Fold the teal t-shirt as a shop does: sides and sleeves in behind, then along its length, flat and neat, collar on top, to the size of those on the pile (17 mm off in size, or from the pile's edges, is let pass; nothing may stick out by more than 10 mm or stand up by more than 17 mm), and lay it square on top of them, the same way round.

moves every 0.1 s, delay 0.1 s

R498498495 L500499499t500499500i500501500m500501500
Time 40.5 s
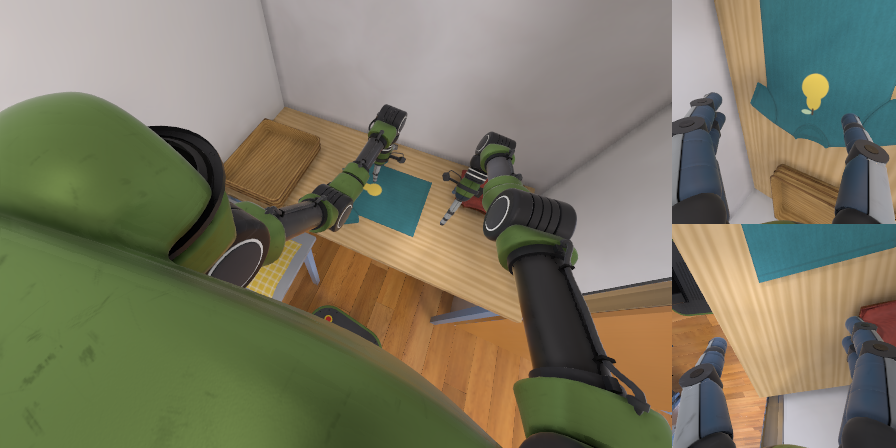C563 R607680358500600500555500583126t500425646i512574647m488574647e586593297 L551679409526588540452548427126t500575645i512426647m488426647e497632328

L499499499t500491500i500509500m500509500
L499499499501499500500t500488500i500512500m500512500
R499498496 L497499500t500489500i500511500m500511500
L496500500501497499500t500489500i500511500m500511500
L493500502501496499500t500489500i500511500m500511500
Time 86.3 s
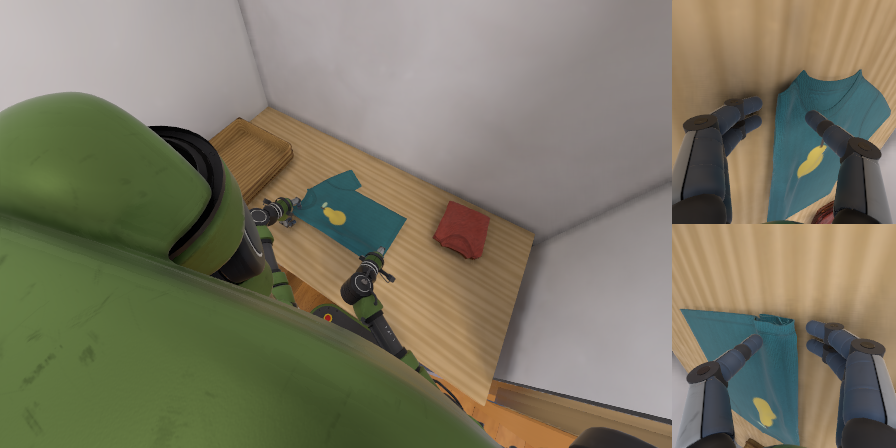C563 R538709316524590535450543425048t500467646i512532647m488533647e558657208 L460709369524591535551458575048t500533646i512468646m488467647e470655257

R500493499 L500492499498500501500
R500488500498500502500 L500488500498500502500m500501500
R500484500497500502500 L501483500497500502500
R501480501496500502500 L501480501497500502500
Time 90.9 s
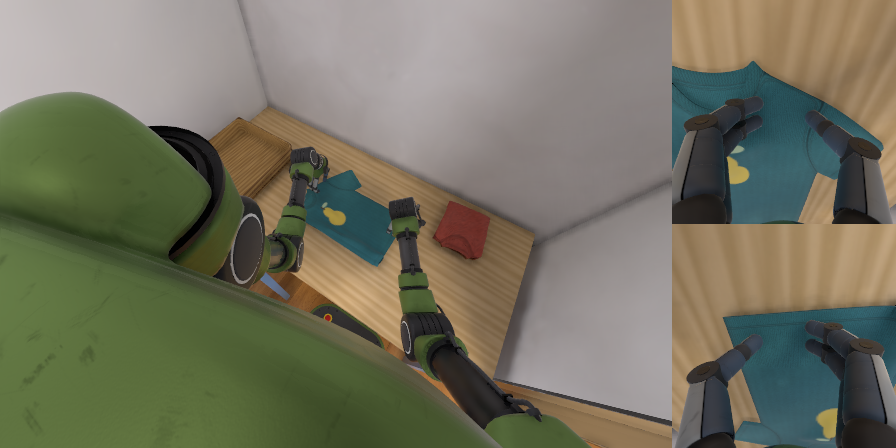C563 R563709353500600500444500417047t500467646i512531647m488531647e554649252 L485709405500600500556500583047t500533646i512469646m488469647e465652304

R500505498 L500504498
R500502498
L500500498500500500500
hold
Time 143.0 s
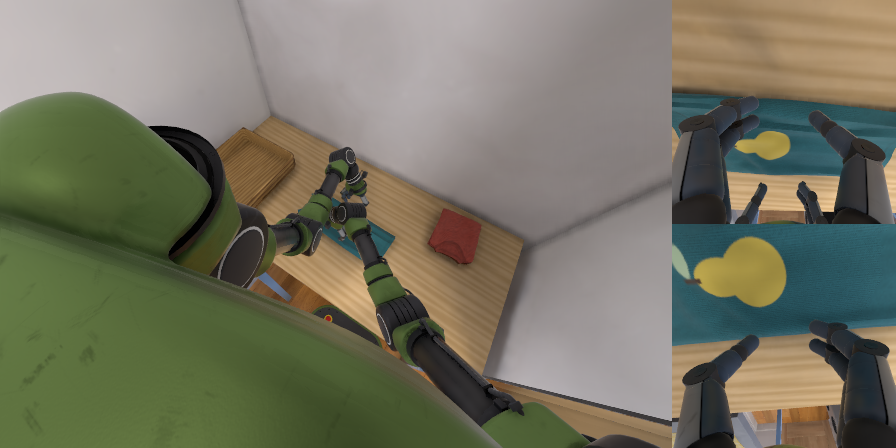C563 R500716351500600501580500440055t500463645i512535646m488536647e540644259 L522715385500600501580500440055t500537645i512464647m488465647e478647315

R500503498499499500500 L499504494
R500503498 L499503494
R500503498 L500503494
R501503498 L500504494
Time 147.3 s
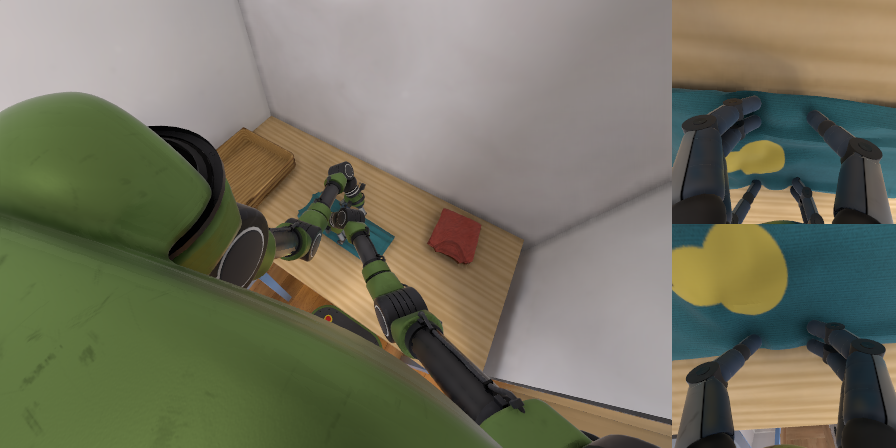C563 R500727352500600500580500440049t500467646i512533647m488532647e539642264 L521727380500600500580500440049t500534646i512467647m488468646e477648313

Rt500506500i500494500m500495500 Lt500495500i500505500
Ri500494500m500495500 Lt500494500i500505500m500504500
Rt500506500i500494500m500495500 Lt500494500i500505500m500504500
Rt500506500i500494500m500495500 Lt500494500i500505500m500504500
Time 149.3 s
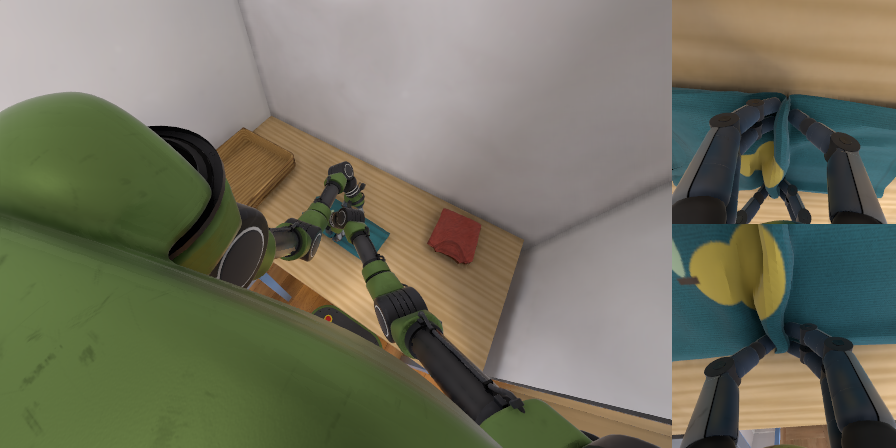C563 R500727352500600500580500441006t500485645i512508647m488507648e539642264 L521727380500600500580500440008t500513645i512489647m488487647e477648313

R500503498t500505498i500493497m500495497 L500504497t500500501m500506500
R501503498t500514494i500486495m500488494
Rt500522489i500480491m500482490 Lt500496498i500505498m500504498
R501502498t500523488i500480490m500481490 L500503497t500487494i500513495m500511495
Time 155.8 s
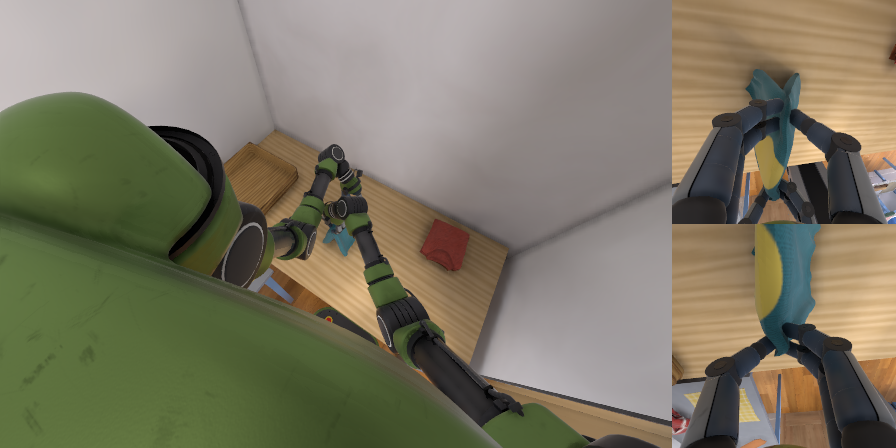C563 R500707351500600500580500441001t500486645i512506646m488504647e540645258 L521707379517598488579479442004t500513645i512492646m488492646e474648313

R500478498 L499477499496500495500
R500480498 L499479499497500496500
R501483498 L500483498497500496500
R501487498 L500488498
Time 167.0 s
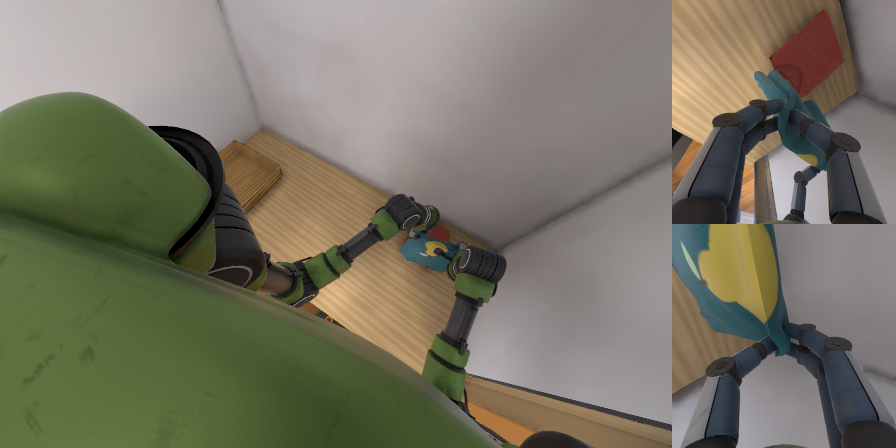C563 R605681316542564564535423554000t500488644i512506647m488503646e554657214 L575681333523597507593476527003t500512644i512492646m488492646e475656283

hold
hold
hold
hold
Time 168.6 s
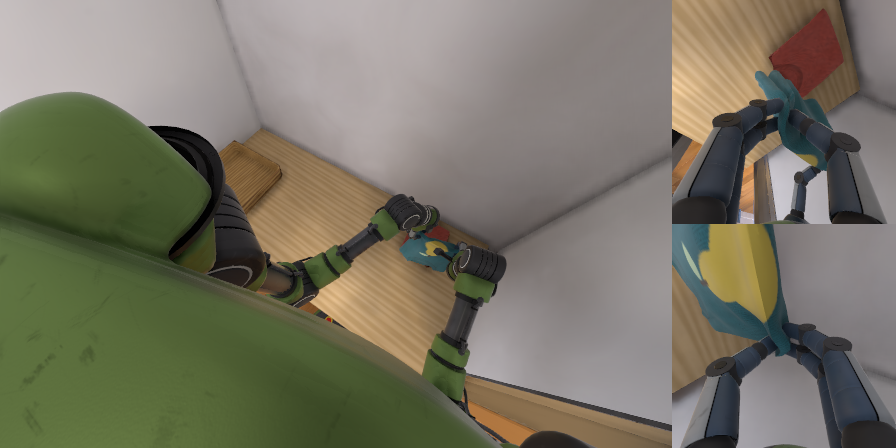C563 R604681316542564564535424554000t500488644i512506647m488503646e554657214 L575681333523597507593476527003t500512644i512492646m488492646e474656283

R499507499498499501500 L500507500
R500508500498499502500 L500509501500499501500
R500511500497499502500 L500512501
R501513500497500502500 L501513501
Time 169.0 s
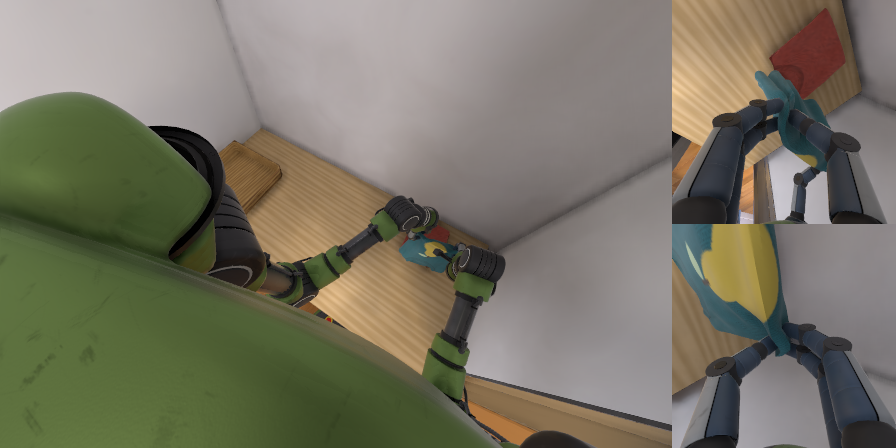C563 R604684316541566563536425556000t500488644i512506647m488503646e554657215 L575684334522597507593477528003t500512644i512492646m488492646e474656283

R501515499496500502500 L501514501500499500500
R501515500497499502500 L501515501500499501500
R501515501497499502500 L501515503500498501500
R501514503497499502500 L502515504500498501500
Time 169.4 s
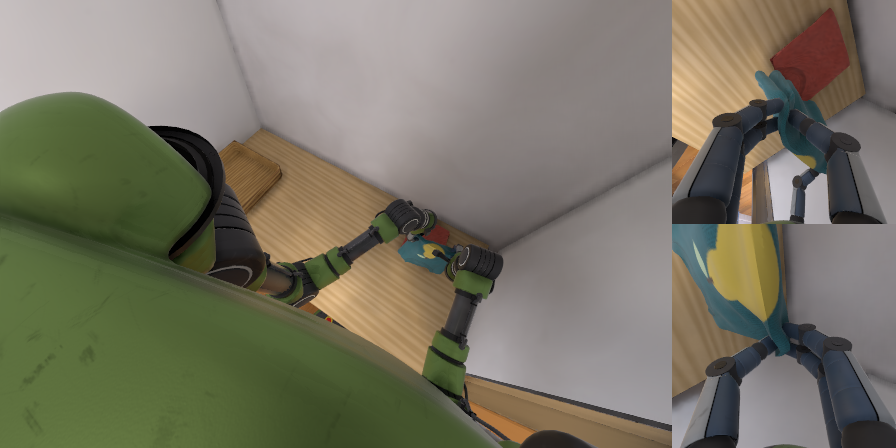C563 R605689316539570560538429559000t500488644i512506647m488503646e555657216 L575689335521597507593477529003t500512644i512492646m488492646e474656283

R502514504496500502500 L502514505500498501500
R502514506496500502500 L502514505500498501500
R503512507497500502500 L503512507500498501500
R504510509498500502500 L504511508500498500500
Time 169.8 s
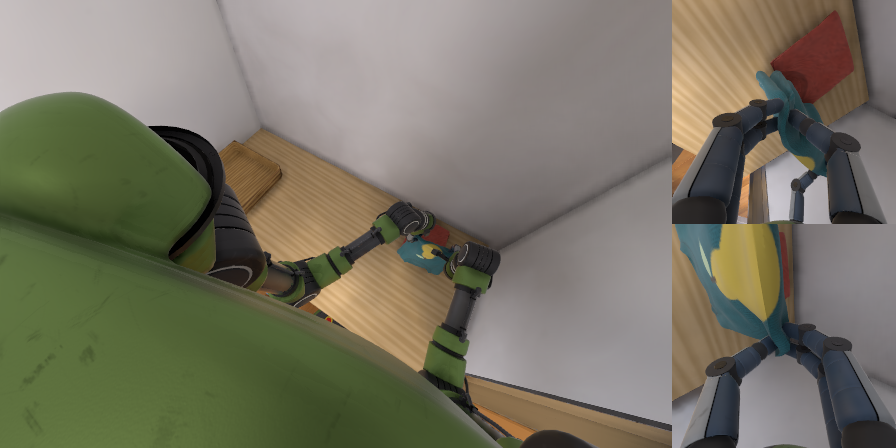C563 R606695318537573557539432562000t500488644i512506646m488503646e556657219 L576694336520598507593479531003t500511644i512491646m488492646e475656283

R505508510498500502500 L505508510500498500500
R506507511498500501500 L506507511
R507506512498500501500 L507506512500498500500
R507506512498500501500 L506507512
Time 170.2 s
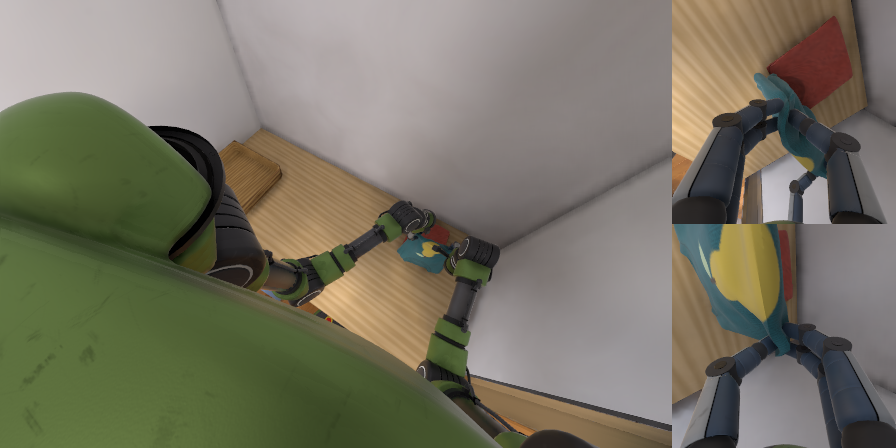C563 R608698322535576555541434564000t500488644i512506646m488503646e558657224 L579698340520598507592479533003t500511644i512491646m488492646e478655285

R507507512 L506507512
R506507511499500501500 L506507512500499500500
R506508511499500501500 L506508511
R506508511499500501500 L506508511500498500500
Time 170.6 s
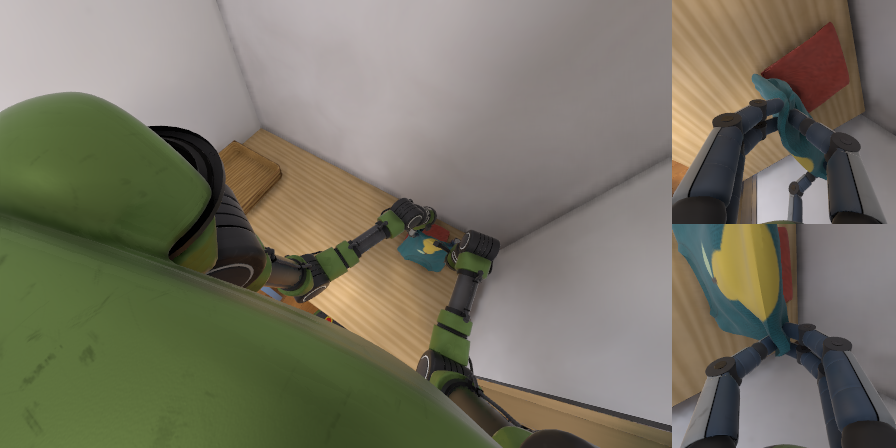C563 R610701326534577554542436565000t500488644i512506646m488503646e561656229 L581701344519598507592480535003t500511644i512491647m488492646e481654287

R506508511 L506508511i500518491
R505508510499500501500 L505508510
R505507509 L505507509501499499500
R504507508499500500500 L504506508500498499500
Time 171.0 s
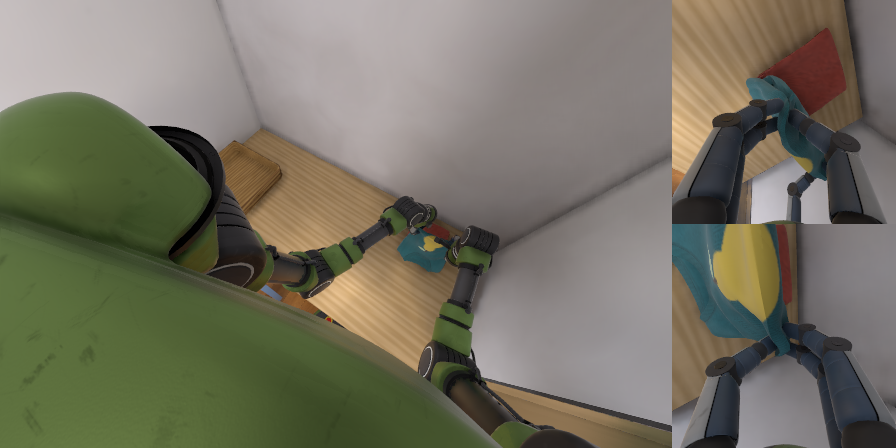C563 R613704330533578553543438565000t500488644i512506646m488503646e563655234 L583704349519598508591480536003t500511644i512491646m488492646e484653290

R503505506499500500500 L503505506
R502503504 L502503505500499500500
R501502502 L501502502
L500501501
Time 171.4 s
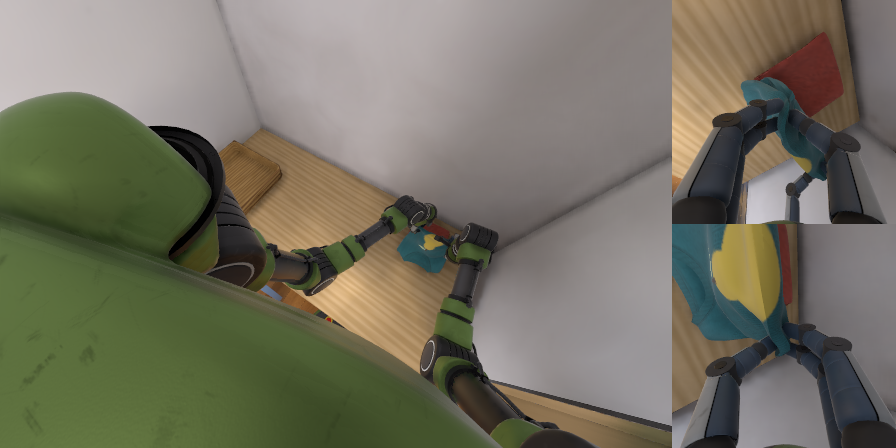C563 R614706332533579552543438566000t500488644i512506646m488503646e565654237 L585706351519598508590479537003t500511644i512491646m488492646e486652291

hold
R499499500
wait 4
R500499500 L500499500
R500500501 L500500501
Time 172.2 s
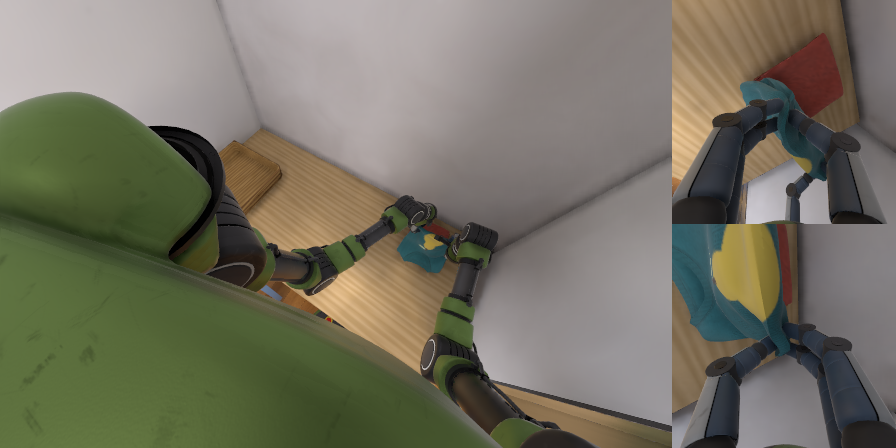C563 R614706332533579552543438566000t500488644i512506646m488503646e565654237 L585706351519598508590479537003t500511644i512491646m488492646e486652292

R502501504 L502500503500499500500
R503502506501499499500 L503501506
R504502510 L505502510500499501500
R505503512502499499500 L506503512499499501500
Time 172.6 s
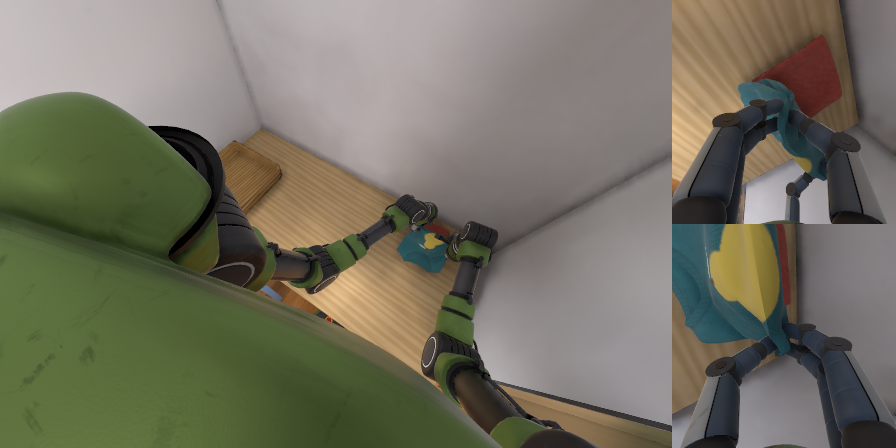C563 R615707334533578553542438566000t500488644i512506646m488503646e566653239 L586707353519598508590480538003t500511644i512491646m488492646e487652293

R506504513502500499500 L506504513
R506505512502500498500 L506505512
R505508510502500498500 L505507511500499501500
R505509510 L505509510
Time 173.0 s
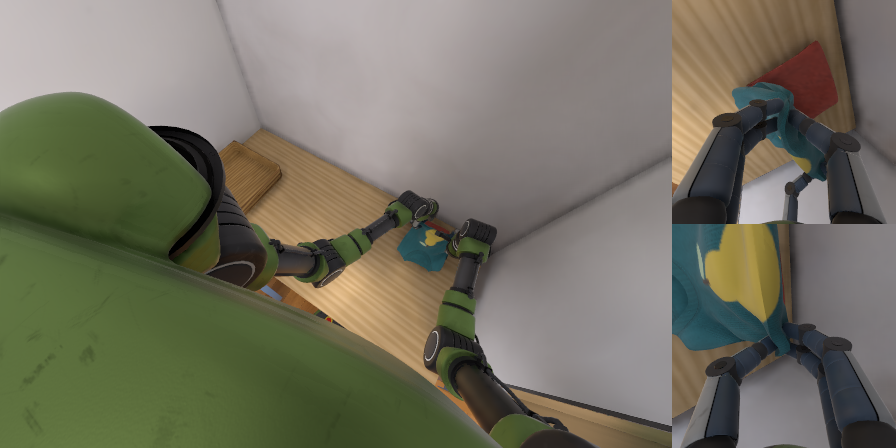C563 R617709339534577554541436565000t500488644i512506646m488503646e567652242 L588708357518598507590481539003t500511644i512491646m488492646e491650296

R505510509502500499500 L505510509
R505511509502500499500 L505511509500499500500
R504512509502500499500 L505511509
R505511509502500499500 L505512509500499500500
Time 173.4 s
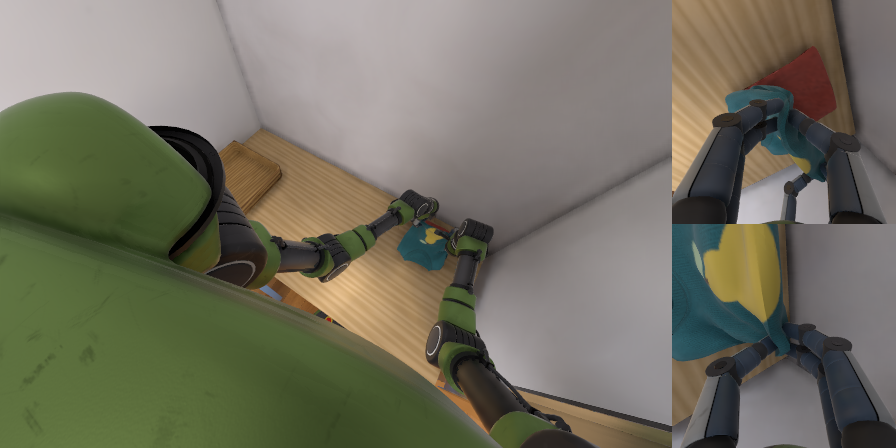C563 R619713342535575556540434563000t500488644i512506646m488503646e568651244 L590712361517598507590482540003t500511644i512491646m488492646e495648299

R505511509502500499500 L505511510
R505511508502500499500 L505511509
R504510508502500498500 L504509508500499500500
R503508507 L503508506
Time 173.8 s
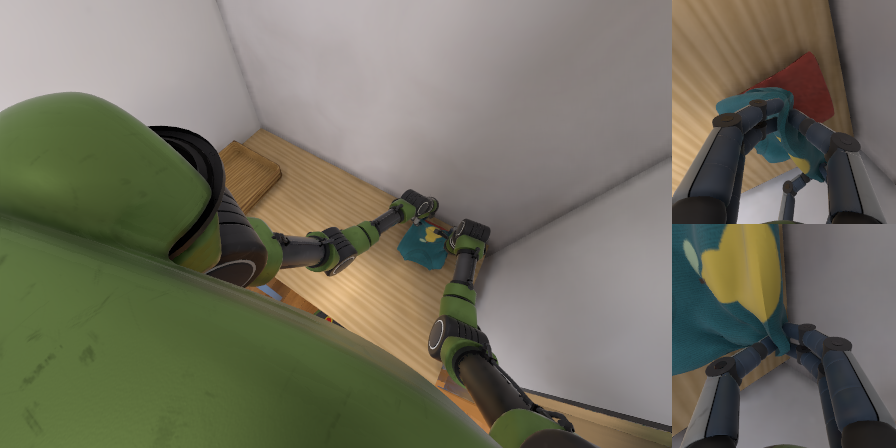C563 R621717346536573558539432562000t500488644i512506646m488503646e570649247 L592717364516598507590482540003t500511644i512491646m488492646e499645302

R501505504501500499500 L502505505
R500502502
R500500501
hold
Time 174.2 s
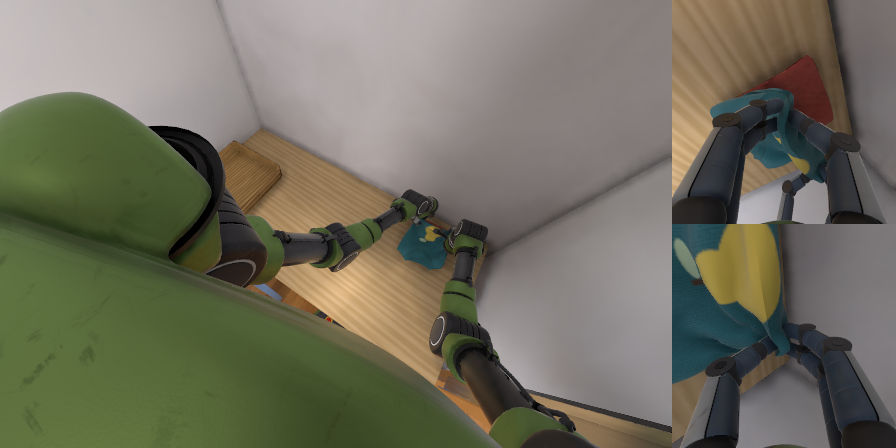C563 R622719347537572558539431561000t500488644i512506646m488503646e571649249 L593719366516598507589482541003t500511644i512491646m488492646e501643305

hold
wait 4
Re500504500 Le502503501
Re500508500 Le501508501
Re500512499 Le500512500
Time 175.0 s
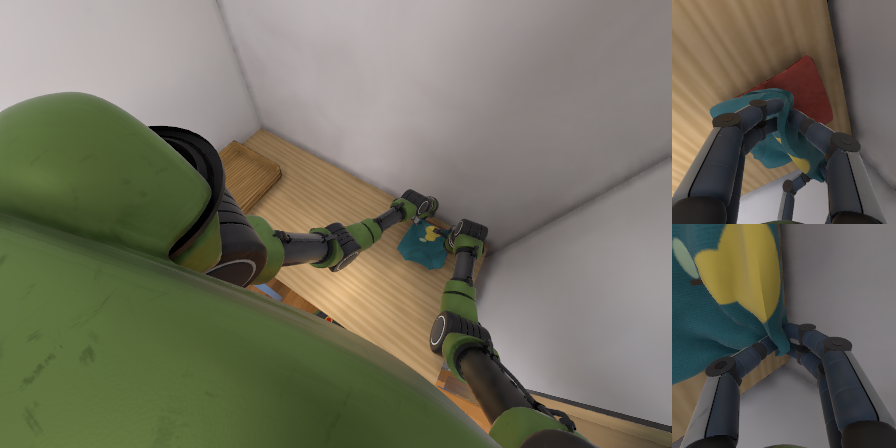C563 R622719348537572558539431561000t500488644i512506646m488503646e571648250 L593719366516598507589482541003t500511644i512491646m488492646e501643305

R499498499e500514499 L499498500e499514500
Re500517499 Le499517499
Re500519499 Le499519499
Re500521499 Le499521499
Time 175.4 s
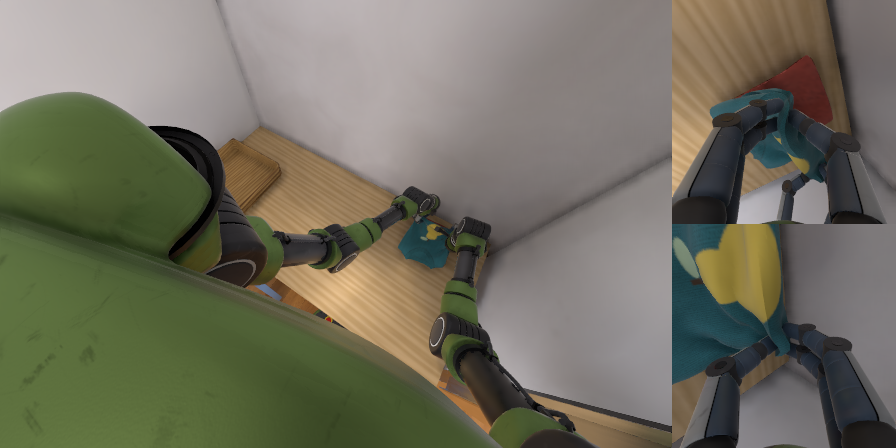C563 R622714348537572558539431561000t500488644i512506646m488503646e570649249 L593714366516598507589482541003t500511644i512491646m488492646e500644304

Re500522500 Le499523499
Re500524500 Le500524500
Re501525501 L499498499500500501500e500525500
Re501525501 Le501525501
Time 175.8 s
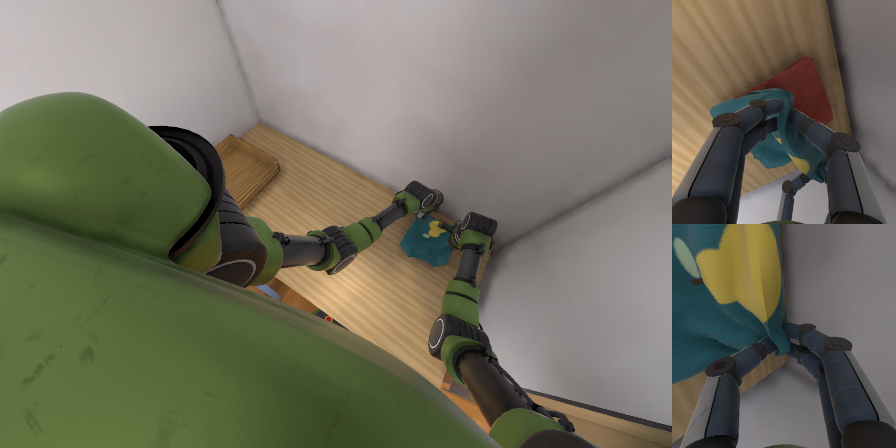C563 R622707348537572558539431561000t500488644i512506646m488503646e570649248 L593706366516598507589482541003t500511644i512491646m488492646e499644303

Re501525502 Le501525501
Re501525503 Le501525501
Re502525503 Le502525501
Re502525504 Le502525502
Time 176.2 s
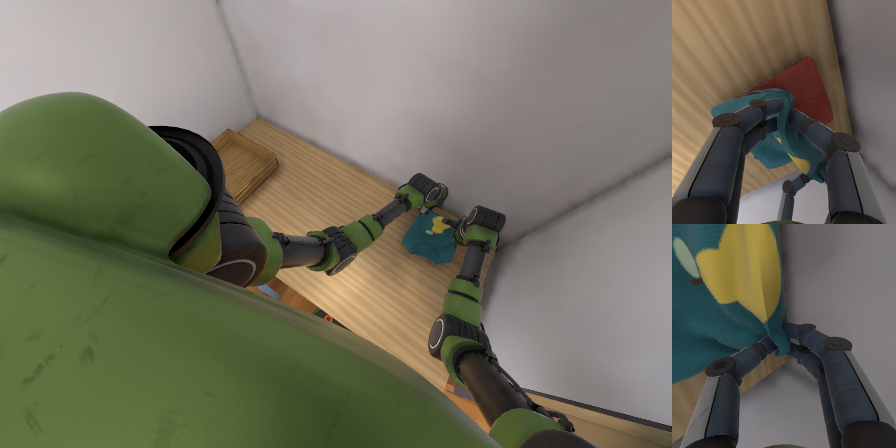C563 R622698347537572558539431561000t500488644i512506646m488503646e570649248 L593697366516599507590483541003t500511644i512491646m488492646e499645303

Re502524504 Le503525502
Re503524505 Le503524503
Re503523505 Le504523503
Re503523506 Le504523503
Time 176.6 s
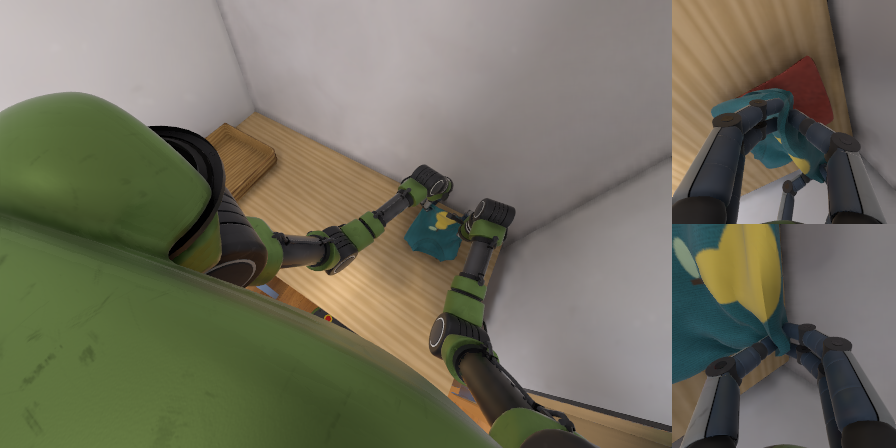C563 R622688347537572558539431561000t500488644i512506646m488503646e571649249 L593688366516599507590483541003t500511644i512491646m488492646e499644303

Re503523506 L500500499e504523504
Re503520506 Le504520504
Re503517506 Le504517503
Re503514505 Le503514503
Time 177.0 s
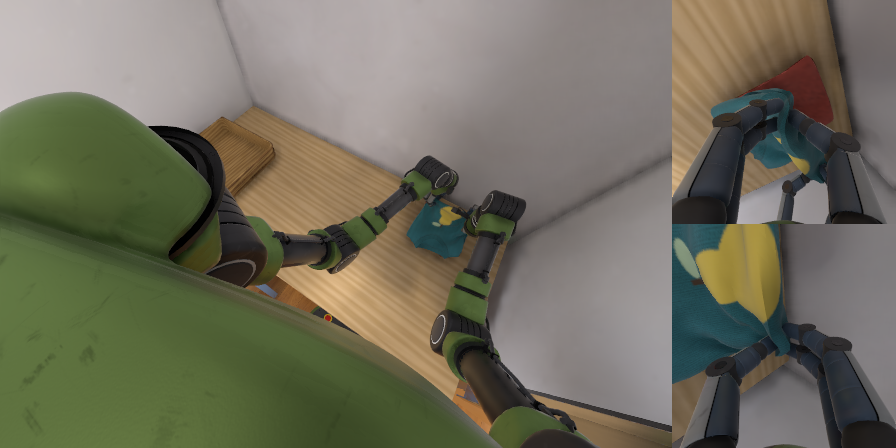C563 R622679348537572558539431561000t500488644i512506646m488503646e571648250 L593679366516598507590483541003t500511644i512491646m488492646e501644304

Re502512504 Le503511503
R499500499
Re502506503 L499500500e502506502
R500500500 Le501504502
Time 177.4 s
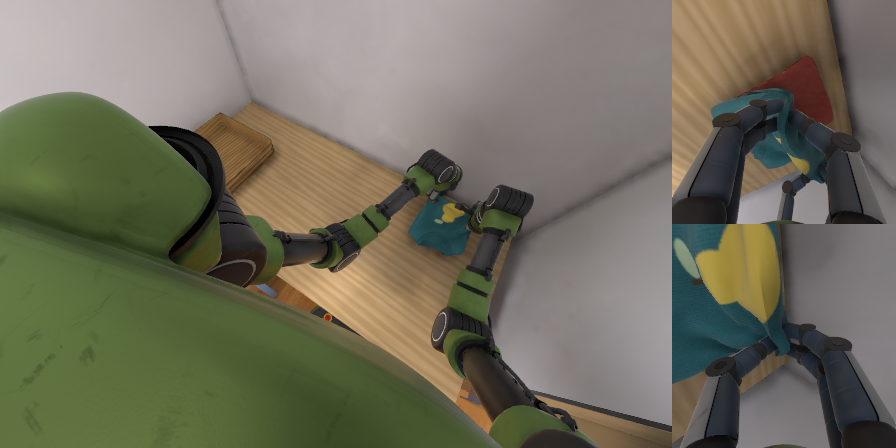C563 R622674347537572558539431561000t500488644i512506646m488503646e572647251 L593674366515599507590483541003t500511644i512491646m488492646e501643304

hold
hold
hold
hold
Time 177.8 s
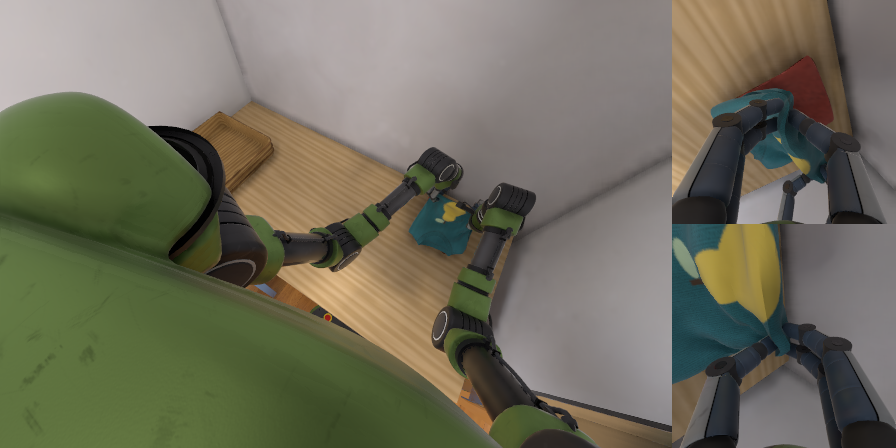C563 R622673348537572558539431561000t500488644i512506646m488503646e572647252 L593673366515599507590483541003t500511644i512491646m488492646e502643305

R499500499
R500501500 L500501501
R501504503499500501500 L501504503500499500500
R503506505 L503507506
R504509508498500501500 L504510508500498500500
R505512509497500502500 L505512510500498500500
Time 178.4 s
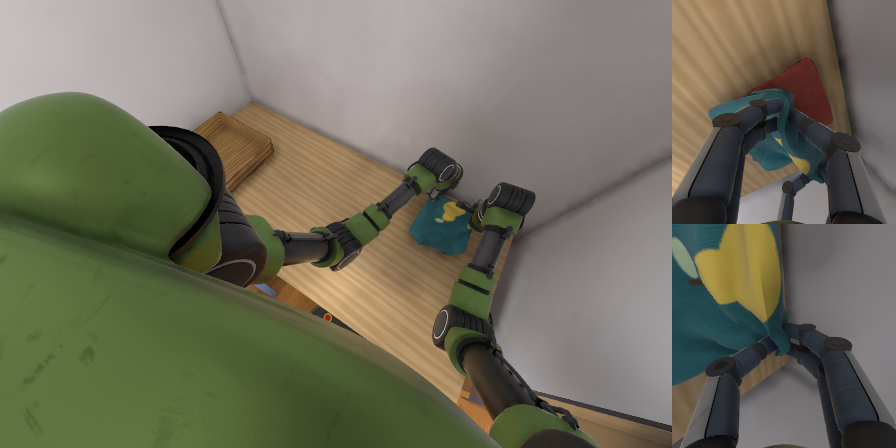C563 R623674349537573558539432561000t500488644i512506646m488503646e573646253 L594674367515599507589483541002t500511644i512491646m488492646e502642305

R505513510497500502500 L505513511500498500500
R506512510497500502500 L506513511500498500500
R505513510497499502500 L506512511500498500500
R506512511497499502500 L506512511500498500500
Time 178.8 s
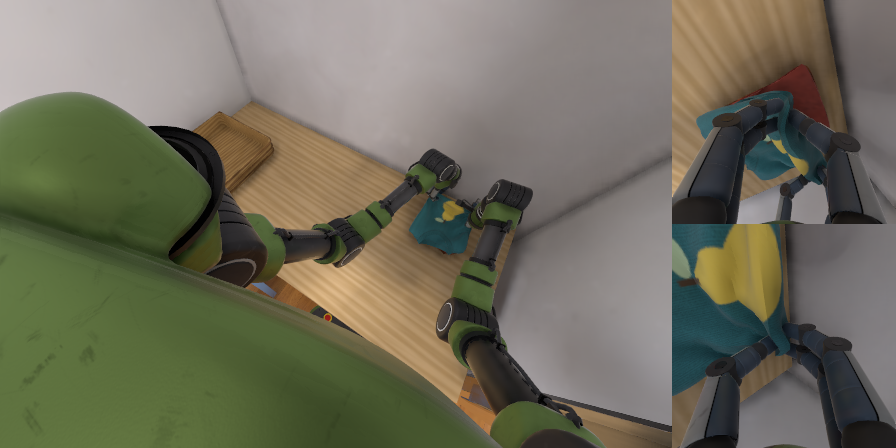C563 R625679352535576555541435564000t500488644i512506646m488503646e575644257 L596679371515599507589484543002t500511644i512491646m488492646e504640307

R505513511496500502500 L506513511500498501500
R506512511496500502500 L506512511499498501500
R506512511495500503500 L506513511
R506512511495500503500 L506512512499499501500
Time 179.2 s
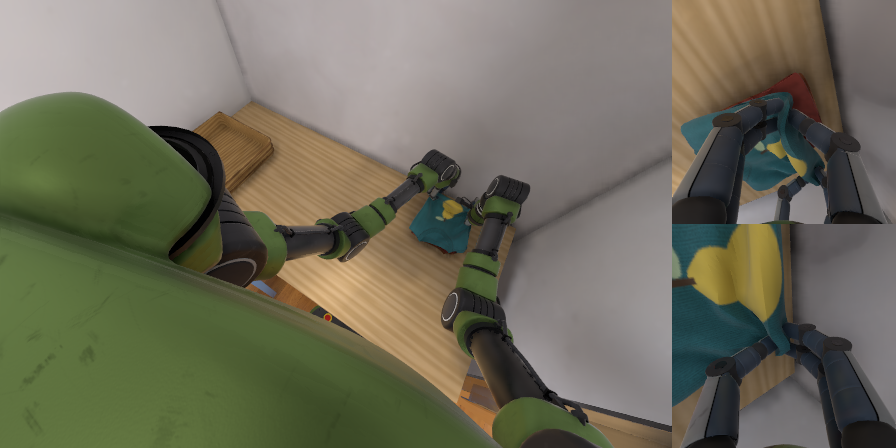C563 R627683356533579552542439567000t500488644i512506646m488503646e578640262 L599683375514599507588485546002t500511644i512491646m488492646e507637310

R506511512495500503500 L506513512499499502500
R506511511495500503500 L506511512499499502500
R505510510496500503500 L505511510499499502500
R504509508497500502500 L505509508
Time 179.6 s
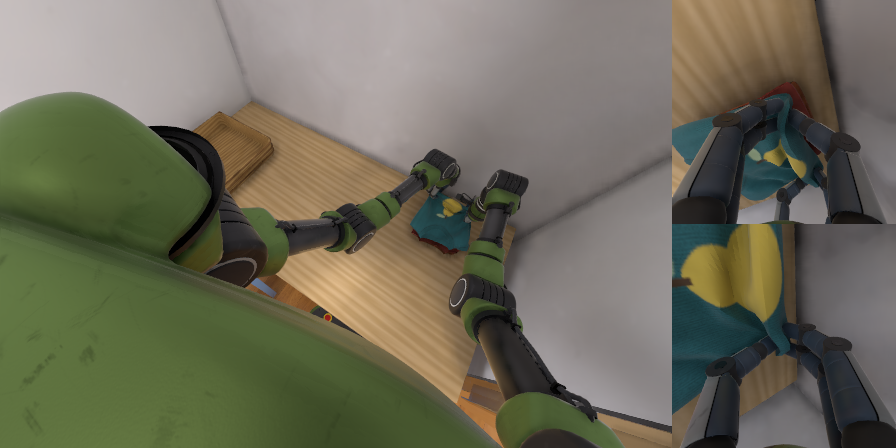C563 R630688360530583547545445570000t500488644i512506646m488503646e581634269 L601688379511599505587488547002t500511644i512491647m488492646e511633314

R503506505498500502500 L503506505500499501500
R502503503 L501503503
R500500501499500500500
hold
